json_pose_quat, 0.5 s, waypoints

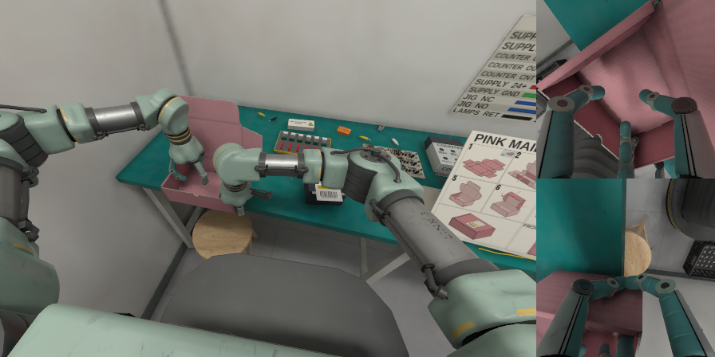R 444 164 824, 18 11 -98, -83 55 -9, 4, tips 0 -8 142, 7 2 141, -14 7 144. L 507 315 872, 1 -1 -100, 100 -8 1, 60, tips 0 31 147, 36 -21 147, -36 -20 147. Base. Head 9 49. Camera 103 15 1375, 64 10 -76, 15 -99 0
{"right": {"position": [0.444, 0.164, 0.824], "rotation": [0.106, -0.472, 0.875, 0.008], "gripper": 0.004, "thumb": [0.000, -0.008, 0.142], "index": [0.007, 0.002, 0.141], "middle": [-0.014, 0.007, 0.144]}, "left": {"position": [0.507, 0.315, 0.872], "rotation": [0.007, 0.736, 0.677, -0.002], "gripper": 0.060, "thumb": [0.000, 0.031, 0.147], "index": [0.036, -0.021, 0.147], "middle": [-0.036, -0.020, 0.147]}, "base": [0.000, 0.000, 0.000], "head": [0.151, 0.862]}

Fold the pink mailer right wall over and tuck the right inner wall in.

{"right": {"position": [0.444, 0.163, 0.823], "rotation": [0.107, -0.472, 0.875, 0.009], "gripper": 0.013, "thumb": [0.000, 0.010, 0.130], "index": [-0.014, -0.008, 0.123], "middle": [0.017, -0.010, 0.120]}, "left": {"position": [0.518, 0.205, 0.912], "rotation": [0.135, 0.714, 0.685, -0.056], "gripper": 0.053, "thumb": [0.000, 0.019, 0.147], "middle": [-0.035, -0.020, 0.147]}, "base": [-0.001, 0.000, 0.000]}
